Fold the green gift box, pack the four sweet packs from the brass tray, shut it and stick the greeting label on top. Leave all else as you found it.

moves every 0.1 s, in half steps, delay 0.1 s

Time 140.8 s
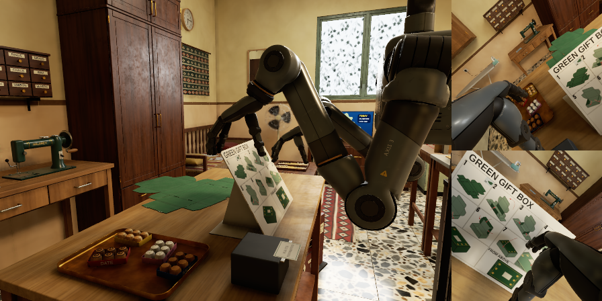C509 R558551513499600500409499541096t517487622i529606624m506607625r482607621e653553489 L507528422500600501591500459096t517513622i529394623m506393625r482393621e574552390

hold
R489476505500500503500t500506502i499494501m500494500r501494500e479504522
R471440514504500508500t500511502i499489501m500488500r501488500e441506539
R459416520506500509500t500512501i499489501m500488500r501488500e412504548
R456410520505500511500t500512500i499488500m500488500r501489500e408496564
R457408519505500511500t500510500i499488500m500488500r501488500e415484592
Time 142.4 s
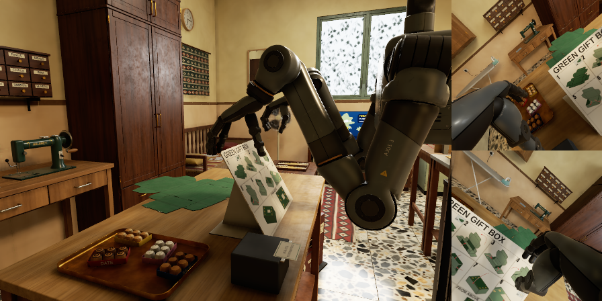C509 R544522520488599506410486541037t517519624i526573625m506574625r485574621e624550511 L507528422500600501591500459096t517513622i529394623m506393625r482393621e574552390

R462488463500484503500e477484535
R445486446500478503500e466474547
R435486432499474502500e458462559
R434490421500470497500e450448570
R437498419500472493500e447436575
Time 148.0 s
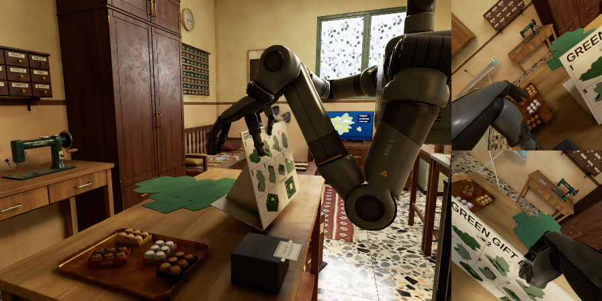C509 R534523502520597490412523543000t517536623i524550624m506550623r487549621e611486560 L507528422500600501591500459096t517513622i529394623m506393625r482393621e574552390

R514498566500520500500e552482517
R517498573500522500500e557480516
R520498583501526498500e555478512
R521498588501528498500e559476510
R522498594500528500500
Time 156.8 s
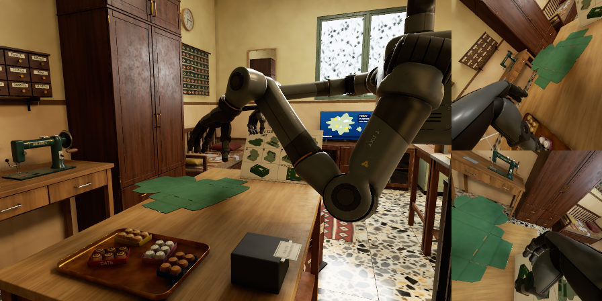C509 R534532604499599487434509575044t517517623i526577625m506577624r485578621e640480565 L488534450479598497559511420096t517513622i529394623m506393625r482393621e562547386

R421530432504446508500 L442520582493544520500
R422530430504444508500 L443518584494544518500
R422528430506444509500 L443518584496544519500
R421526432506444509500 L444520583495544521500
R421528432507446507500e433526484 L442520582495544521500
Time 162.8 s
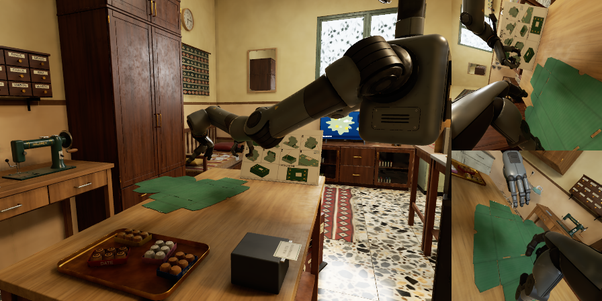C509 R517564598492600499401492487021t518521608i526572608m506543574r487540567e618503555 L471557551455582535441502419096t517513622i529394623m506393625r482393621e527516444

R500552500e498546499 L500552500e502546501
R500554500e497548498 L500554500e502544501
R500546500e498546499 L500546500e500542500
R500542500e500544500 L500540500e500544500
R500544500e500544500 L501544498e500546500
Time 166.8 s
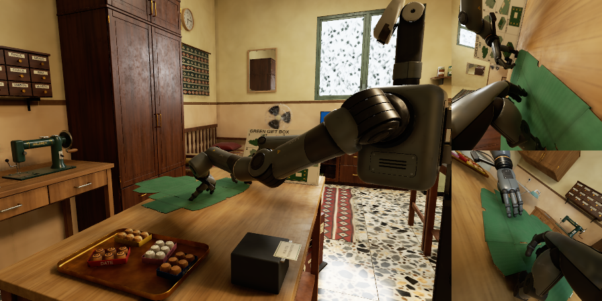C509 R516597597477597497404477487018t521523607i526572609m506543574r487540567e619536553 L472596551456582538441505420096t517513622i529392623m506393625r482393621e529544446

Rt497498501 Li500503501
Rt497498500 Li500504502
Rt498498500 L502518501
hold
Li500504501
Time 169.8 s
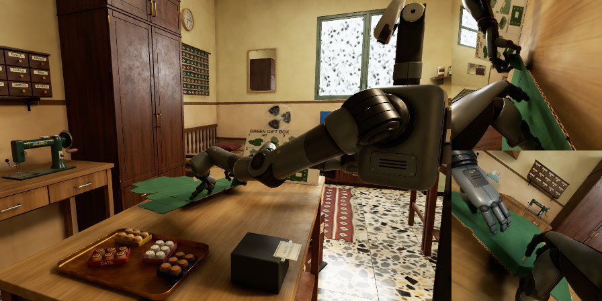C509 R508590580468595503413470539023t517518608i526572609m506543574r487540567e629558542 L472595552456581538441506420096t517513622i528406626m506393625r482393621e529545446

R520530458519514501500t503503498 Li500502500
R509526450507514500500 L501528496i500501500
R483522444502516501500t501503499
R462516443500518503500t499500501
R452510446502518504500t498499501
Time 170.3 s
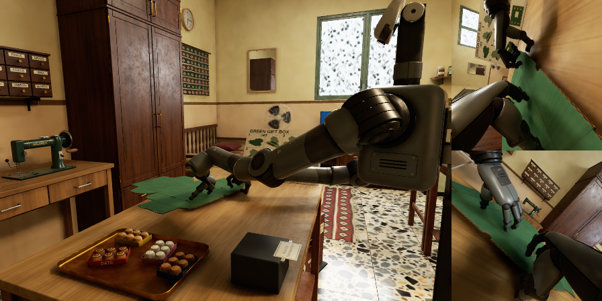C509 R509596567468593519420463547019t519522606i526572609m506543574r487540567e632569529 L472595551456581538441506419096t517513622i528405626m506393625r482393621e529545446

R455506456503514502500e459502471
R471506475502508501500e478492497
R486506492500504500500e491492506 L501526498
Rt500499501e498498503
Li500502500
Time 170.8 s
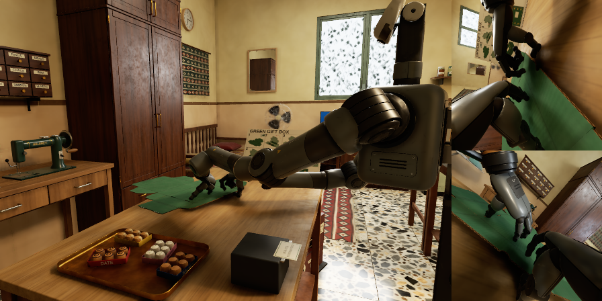C509 R501596559468592523425461553020t517521607i526572609m506543574r487540567e624570523 L472595551456581538441506420096t517513622i528405626m506393625r482393621e529544446

R496506502 Li500501500
hold
R491508499500502500500t500499500
R475510487500506500500e479490502
R464512485500508500500t501499500e469484505
R468512497t502499500 L498528496
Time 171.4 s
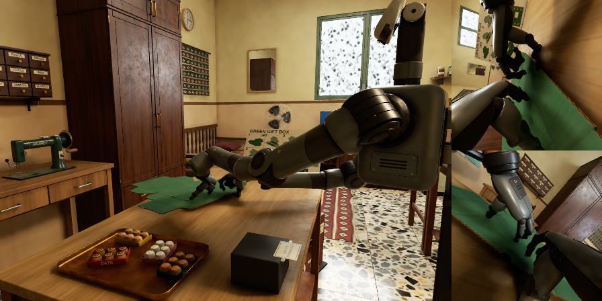C509 R500596557469592524426461555021t516520608i526572609m506543574r487540567e622569523 L473595552456581538441505420096t517513622i528405626m506393625r482393621e529544446

R474512509
R479510512e487488508
R485506514t503501499e494488513
R486500512i500501500
R487492511i500502500 L501526498i500504501
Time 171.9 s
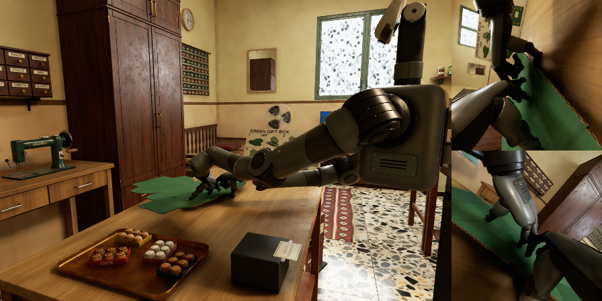C509 R495596557470592524427461556022t517519608i526570609m506543574r487540567e617565525 L472595551456581538441505419096t517513622i528403625m506394625r482393621e529544446

R486484510i500503500 Lm500497499
R486478510t500502499
R486476510i501504500 L504526501i499506501m500496499
R486476510
R483478510t499502499
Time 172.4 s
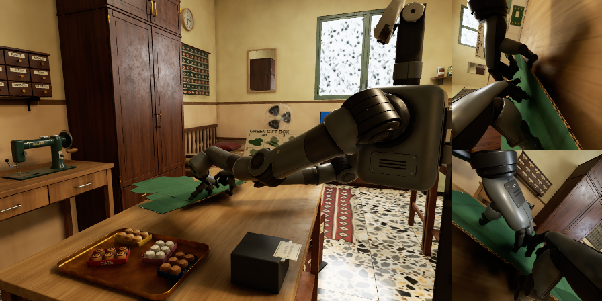C509 R493593559469592524428461557021t519519608i526570608m506543574r487540567e616564526 L472595551456582538441506419096t517513622i528402625m506395625r482393621e529544446

R483482507i500506501 Lm500496498
R485486504t498503499 Li499507502m500495498
Ri501507501
Lm500494498
Rt498503498 Lm500494498
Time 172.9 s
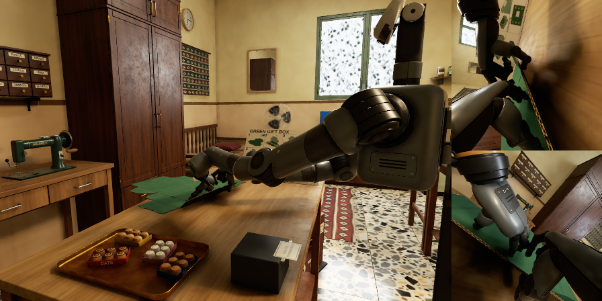C509 R492590561469592525428460557021t519520608i526571608m506543574r487540567e614563527 L472596551456582538442506419096t517513622i528402626m506395625r482393621e529544446

R493498500t499501499i500498501 Li499507501
R496498499i500497501 Li499506501m500493498
R498500499i500496501 Li499505501
R500502497i499495500 Li499506501
R502504497i499495500 Li499505501m500495498
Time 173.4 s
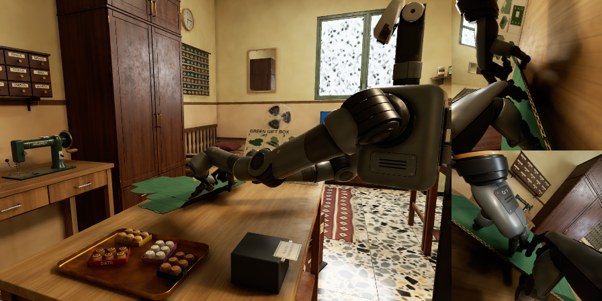C509 R492590561469592525428460557021t518520608i526570609m506543574r487540567e615563527 L472596551456581538441506419096t517513622i528402626m506393625r482393621e529544446

R502502497i499495500 Lm500496498
R501502498i499495500 Li500503500
Ri500495500 Lm500499499
Ri500495500 Li500501500m500501500
Ri500495500 Lm500504501
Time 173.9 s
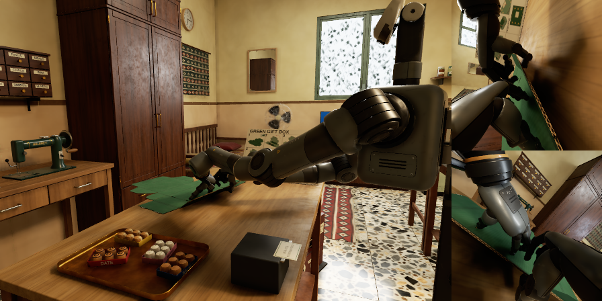C509 R493590559469592524427460556016t517520608i525561609m506543574r487540567e616564527 L472595552456581538441506420096t517513622i528403626m506388623r482393621e529544446

Ri500495500 Li500502501m500504502
Ri500495500
Ri500495500 Lm500502501
Ri500495500
Rt500505499i500498498r500500499
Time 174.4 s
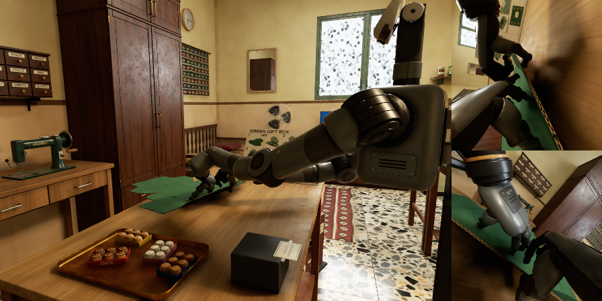C509 R493590560469592525427460556012t517520608i525554609m506543574r487540567e616564527 L472595552456581538441506420096t517513622i528403626m506392624r482393621e529544446

Rt501511497i500494494m500500497r500500497
Rt501518494i499489491 Li500501500
Rt502517493i499489492m500500497r500500497
Rt502514494i499491495m500500497r500500497
Rt502517492i499488494m500500497r500500497 L501526496i500499500
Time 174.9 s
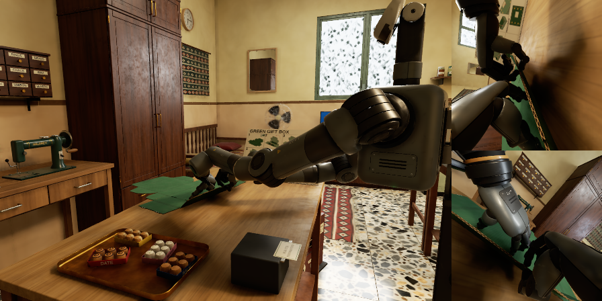C509 R493590559469592525427460556000t517529607i524546604m506544572r487540564e616564527 L472595552456581538441506420096t517513622i528403626m506393625r482393621e529544446

R496504502m500500497r500500497
Ri499487492m500500497r500500497
Rt500508501i500493497
Rt499507506i500492492 Li500499499
Rm500500499
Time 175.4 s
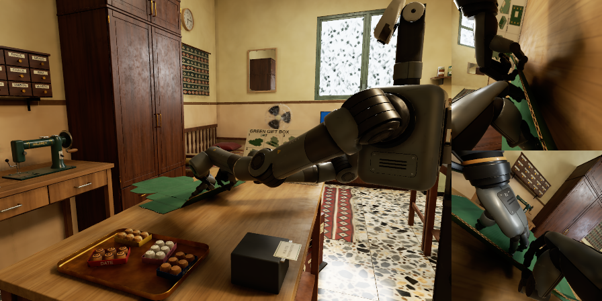C509 R493589559468592525428460556000t517529609i524546605m506544567r487540559e616564527 L472595551455581538441505419096t517513622i528402626m506393625r482393621e529544446

Rt500509503i500495494
Rt501508501 Li500502501
Rt501507501 L504524498i500503501
Rt501506501 Li500504501
Rt500505502 Li500503501
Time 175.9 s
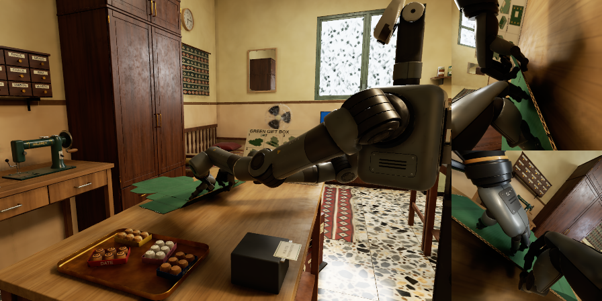C509 R493590559469592524427461556000t515529619i523540599m506544566r487540559e616564527 L472595551456581538441506419096t517513622i528401625m506393625r482393621e529545446

R499504504 Li500503501
Rt500505501i500499499
Rt500506501 Li500501500
R497504505t500505501 Li500500499
Rt500506502
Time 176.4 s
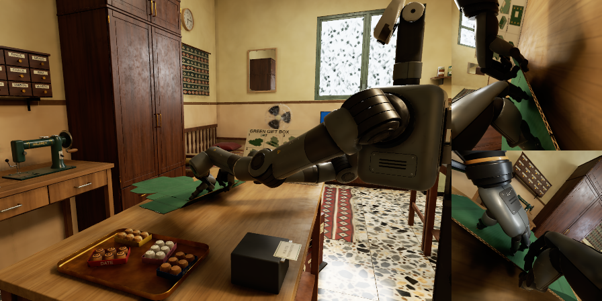C509 R493590559469592524427460556000t515529622i523538598m506544566r487540559e616564527 L472595552456581538441505419096t517513622i528401625m506393625r482393621e529545446

hold
Ri500498498 L502510497i500501501
Rt501507500i500497496 L502478497i500502501
R499506502t501507501i500496495 L502454497i500504501
R507502493i500495494 L505454496496500499500
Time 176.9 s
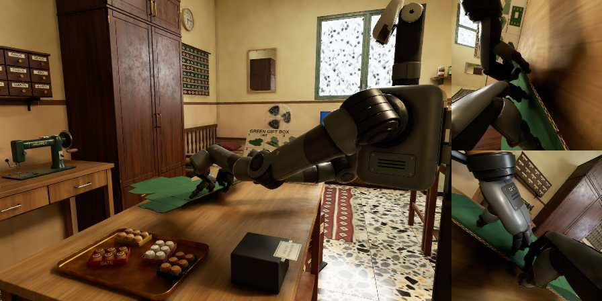C509 R493590560469592524427461556000t514527625i523539597m506544566r487540559e616564527 L472592551456582536441503420096t517513622i528402625m506393625r482393621e529545445

R520500482t501508500 L513466492495498497500i500495499
R532500476t502509500i500494494 L523472489493496493500
R542500471t502508500 L532474486491496489500i501493499
R552502465i500496496e551524497 L539476483490494486500i501495499
R560502457e558524495 L544476480488494482500
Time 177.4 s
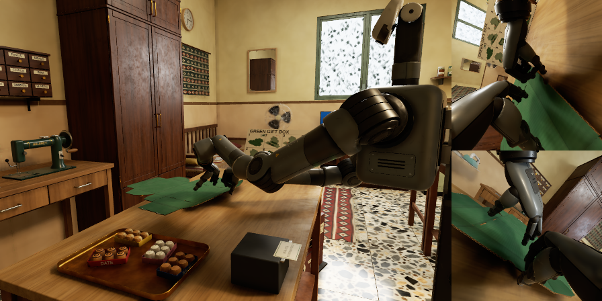C509 R502590553469592524427461556000t514524627i523537595m506544566r487540559e625569525 L479583548461588529444502417096t517513622i529395624m506393625r482393621e528548440

R568500453i500496496e564526489 L549476479488494479500
R573500449e566526483 L553480477486492478500
R575500446e569524478 L556484476485492477500
R578500445e571520477 L559486476486492475500
R581500445e572516475 L561490477486492475500
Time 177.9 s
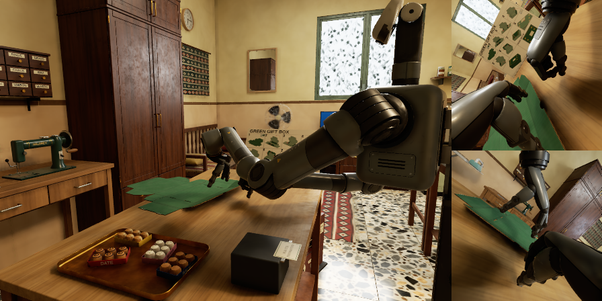C509 R520590541469592524427460556000t514524627i523537595m506544566r487540559e639574522 L493579542477596516449502414096t517513622i529394623m506393625r482393621e528550438

R578502445e569512475 L559494476486492478500
R574502447e567508474 L555498475486492478500
R570502449498502499500e565506475 L552502475487494481500
R564500455e558502477 L548504478
R558500460 L546508481498500496500
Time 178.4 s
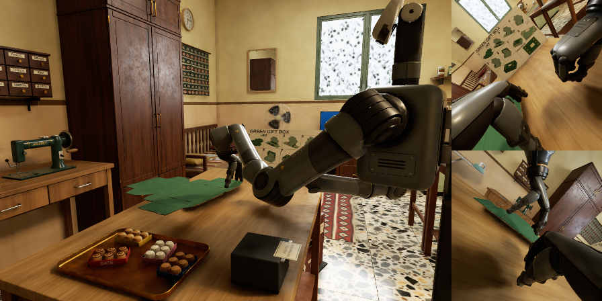C509 R540590527469592524428461557000t514524627i523537595m506544566r487540559e658577515 L508578535495600504456501410096t517513622i529394623m506393625r482393621e531555436

R547500465 L539512483500500497500
R537500472 L528516488
R524502483 L517518493
R514502490 L511516495
hold
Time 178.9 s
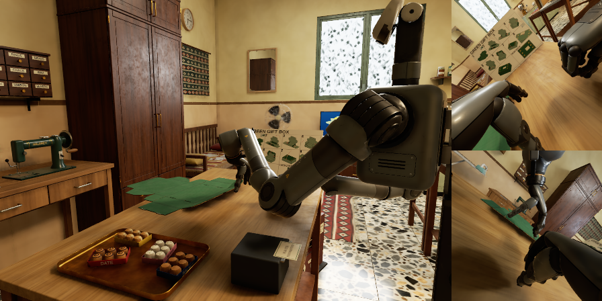C509 R550590520469592524428461557000t514524627i523537595m506544566r487540559e669577511 L517581531496600504456501410096t517513622i529394623m506393625r482393621e535561431

hold
L500500500
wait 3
R502498497
hold
hold
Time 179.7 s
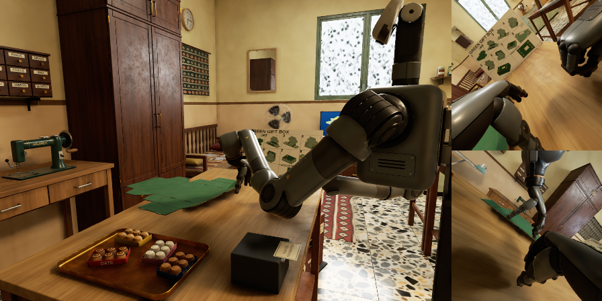C509 R551590519469592524428461557000t514524627i523537595m506544566r487540559e670577510 L517582531496600503456501410096t517513622i529394623m506393625r482393621e536562430

hold
R517498510500496500500t502485500i501515509m500500509r500500508 L467504526510500517500
R537498521498490499500t503478496i503535514 L432510550521502532500
R546498528498488499500t503482494e561464531 L418514560525504540500
R545498527498488499500 L418514560527504541500
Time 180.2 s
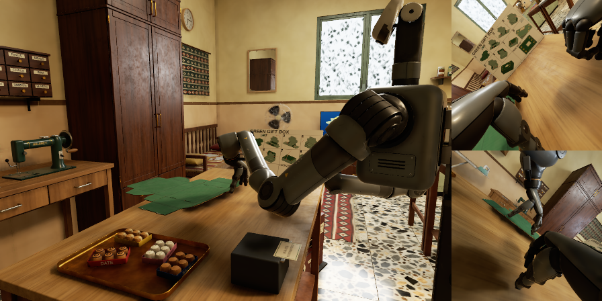C509 R555590521469592523426461555016t516514627i524551603m506543573r487540565e675574512 L510583536485598511455503411096t517513622i529394623m506393625r482393621e534560432

R544496524500488497500t501501491 L417514559529502542500
R543496523500488497500t500508485 L417514559529502542500
R540496523498488499500t500511487 L422514555527502539500
R537498521498490499500t500510491 L431512549525502535500e486476517
R524498515t500502502i500496499m500500499r500500499 L452508532517502524500e486478510
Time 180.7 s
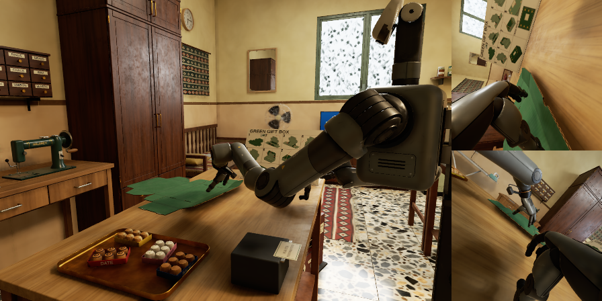C509 R566589528468593518419463546027t517514610i526572609m506544575r487540567e691563519 L487586553452581533451507413096t517513622i529394623m506393625r482393621e533556437

R511500505501498498500t500502499i500501500m500501500r500499500 L474504516510500514500e494490505
Rt500503498i500497499m500500499r500500499 L491502506
R502500501t500503498i500502501m500500501r500500501
hold
hold
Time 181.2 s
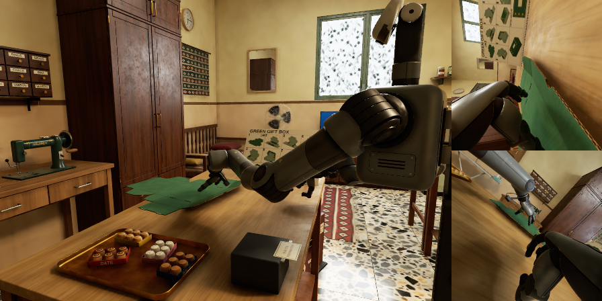C509 R570589530468593517418464544020t518521607i526570608m506544574r487540566e695559521 L480588558443572540450508414096t517513622i529394623m506393625r482393621e531553439

hold
hold
L502498501e492494497
L502498501500502500500e477482491
Le468472487
Le466468486
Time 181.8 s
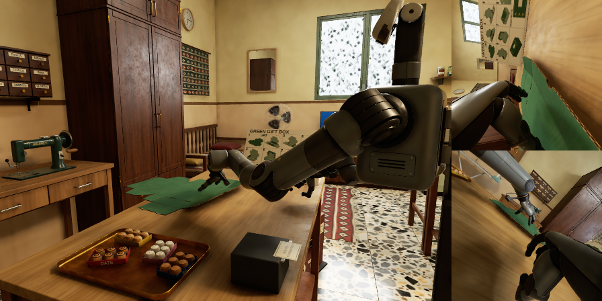C509 R570589530468593518418464544021t517521608i526572609m506544575r487540567e695559521 L480587558443572540449508414096t517513622i529394623m506393625r482393621e529551438

Le468468487
Le470466491
Le475468494
hold
hold
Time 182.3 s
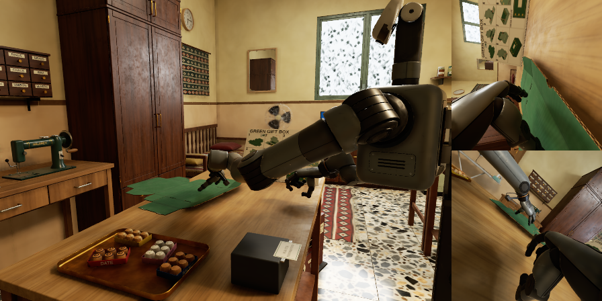C509 R570589530468593518418464544021t517521608i526572609m506544575r487540567e695559521 L480587558443572540449508414096t517513622i529394623m506393625r482393621e521542435

L500500500
hold
hold
L502516501
L500532503
L500540503
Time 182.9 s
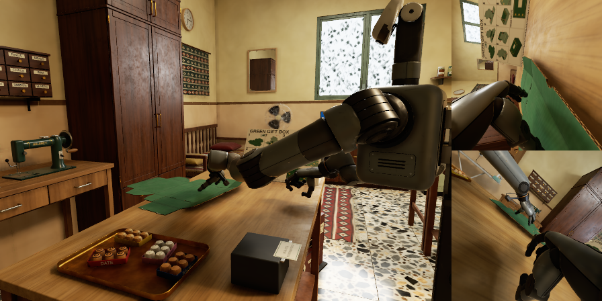C509 R570589530468593518418464544021t517521608i526572609m506544575r487540567e695559521 L480588558443572540449508414096t517513622i529394623m506393625r482393621e521542435

L503534502
L511522495
L519508487
L520500485498500499500
L516498484498500496500
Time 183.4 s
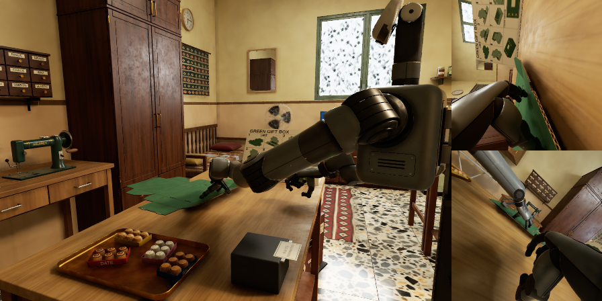C509 R570589530468593518418464544021t517521608i526572609m506544575r487540567e695559521 L482596557443572540449508414096t517513622i529394623m506393625r482393621e523546435

L522500483495500494500
L532500479494500491500
L541500473492502487500
L548500468490502486500
L553500464489502485500e487498466
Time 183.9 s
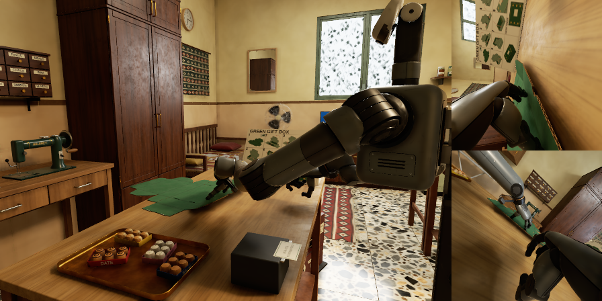C509 R570589530468593517418464544021t517521608i526572609m506544575r487540567e695559521 L490595552449578537449508414096t516513622i529394623m506393625r482393621e522548428

L558500460487504484500t501500500e485496465
L563500456487504481500
L568500455487502481500
L570500454485502480500
L570500454484504481500
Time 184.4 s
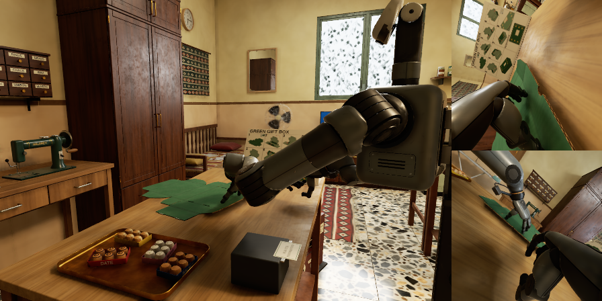C509 R570589530468593517418464544021t517521608i526572609m506544575r487540567e695559521 L507596540463588529448506415096t517513622i529394623m506393625r482393621e519549419

L568502453486504482500
L567502454487504484500
L565502458489502485500
L561500460489502487500
L557502462491502489500
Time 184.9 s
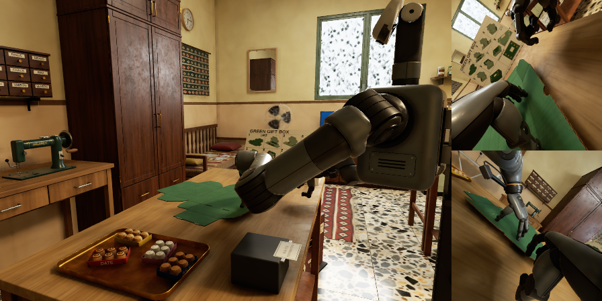C509 R570589530468593518418464544021t517521608i526572609m506544575r487540567e695559521 L527596527479596518446504416096t517513622i529394623m506393625r482393621e519550409

L552502465494502491500
L544502470495502494500
L537502475
L527504482498502499500
L517504490
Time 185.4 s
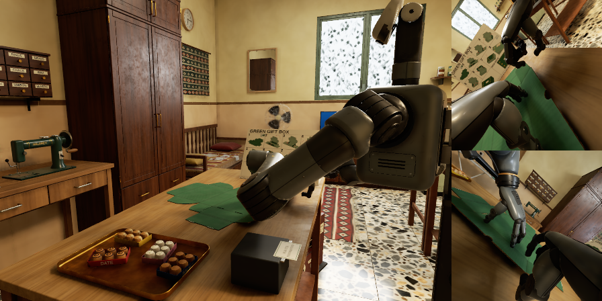C509 R570589530468593518418464544021t517521608i526572609m506544575r487540567e695559521 L539596519485598514445504416096t516513622i529394623m506393625r482393621e520552404

L506502495
Lt501499500i500501500
hold
hold
Li500502500
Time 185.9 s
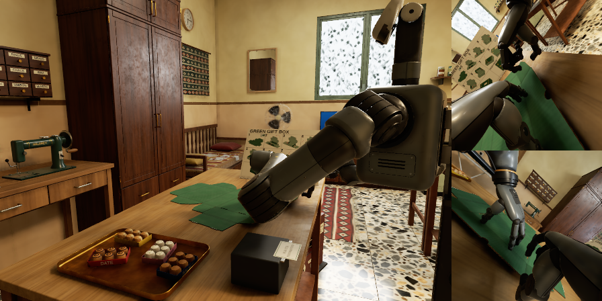C509 R570589530468593518418464544021t517521608i526572609m506544575r487540567e695559521 L541596517485598514445503417096t517513621i529393623m506393625r482393621e520552403

L500504500i500504501
R500502500e503490500 Lt501498500i499505501e502496501
Re502484497 Li499507502e504490501
Re503480492 L497506500t502497501i499508503e506484499
Re501478488 Lt502496501i499509503e508482499
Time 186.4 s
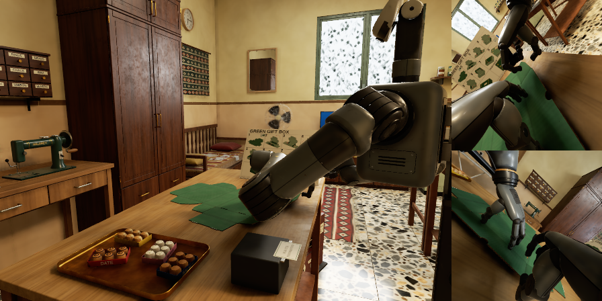C509 R570589530468593518418464544021t517521608i526572609m506544575r487540567e695557520 L541595517485598514445504417096t517512621i529396623m506393625r482393621e521551403

Re502474487 Lt502495502i499510503e510478500
Re502470484 Li499510502e510476500
Re500468483 Lt501496501i499509502e510474500
Re500468483 L498508499i499508502e512472501
Re499470484 Lt500499500i499509502e512472501
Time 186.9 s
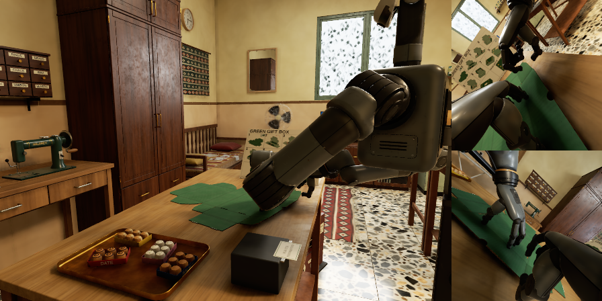C509 R570589530469593518418464544021t517521608i526572609m506544575r487540567e695550517 L541595517485598515445504417095t518509623i528401625m506393625r482393621e523545403

R500500500e499470484 Li499507501e510474503
Re499474484 Li500505501e510476503
Re499478487 L497508498e508480503
Re499482492 Li499505501e506484502
R499498502e499486494 L497506498i500504501e505488503
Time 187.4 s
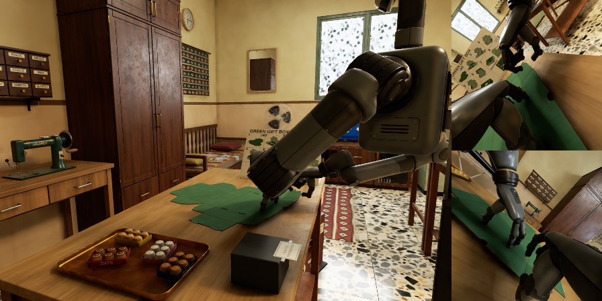C509 R570589530469593518418464544021t517521608i526572609m506544575r487540567e694542513 L541595517486598515445504417094t518508623i528403626m506393625r482393621e526538403

Re501490496 Li500503500e503492502
R500498500
Li500503500
Li500505501
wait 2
L476492513496498499500i499506502
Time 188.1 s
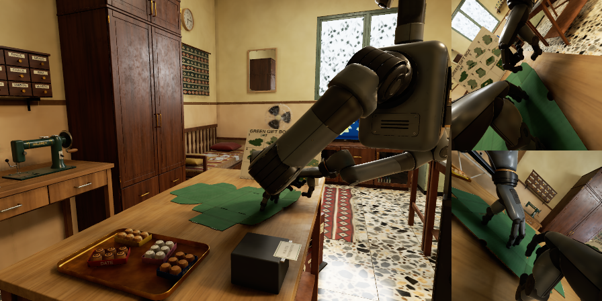C509 R570589530469593517418464544021t517521608i526572609m506544575r487540567e694540512 L541595517485598515445504417094t518508623i528402625m506393625r482393621e526536403

L451480527493494495500
L427482544493492493500t499503500i500498500
L417494551491490491500t499505499i501489497
L413502553490490490500i501488497
R500502500 L415504550491490489500
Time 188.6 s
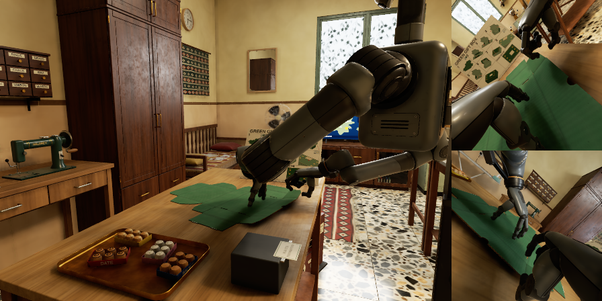C509 R570589530469593518418464544021t517521608i526572609m506544575r487540567e694540512 L528593525490599508450502413096t517511622i528402626m506393625r482393621e522531413

R497516505499500502500 L440512536495492494500
R491530509499498502500 L467522518497494498500i500498499
R490534510 L487526505
R490532507 L496524499
R491522506 L496526495
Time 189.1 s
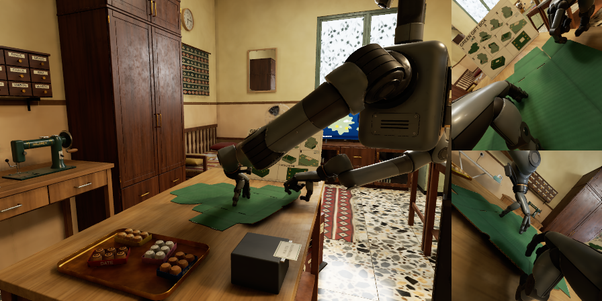C509 R568594532468593517417464543021t517521608i526572609m506544575r487540567e692542511 L515596533496600503455501411096t517513622i529397624m506393624r482393621e523527427

R494512505498500499500 L498526496i500496499m500500501
R497506505
Li500496498
Li500497499m500500502
R498502503 Li500499500
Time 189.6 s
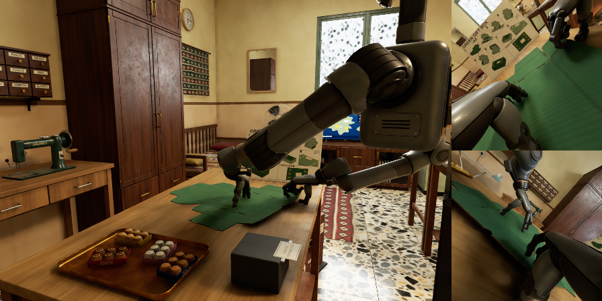C509 R568597532468593516417464543021t517521608i526572609m506544575r487540567e691543510 L515597533496600506455503411096t517513622i529394623m506393624r482393621e524528427

Li500501501
hold
R497504505 Lt500499500
R495504507
Lm500499502
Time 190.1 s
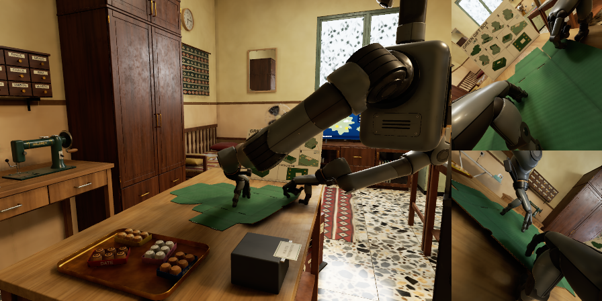C509 R567597532468593516417464543021t517521608i526572609m506544575r487540567e691544511 L515597533496600506455503411096t517513621i529395624m506393624r482393621e524528427

L497526498t500498501
Lt501497501
hold
Lt501496500
Rt500499499
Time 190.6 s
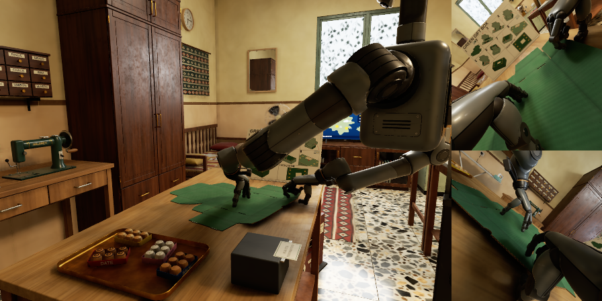C509 R567597532468593517417464543021t517521608i526572609m506544575r487540567e690544511 L515596533496600506455504411096t517513621i529395624m506393625r482393621e524528427

Lt501495501
Lt501495501m500499500
R496504509500500503500
R496504517503500507500
R493506520504500508500 L498528499
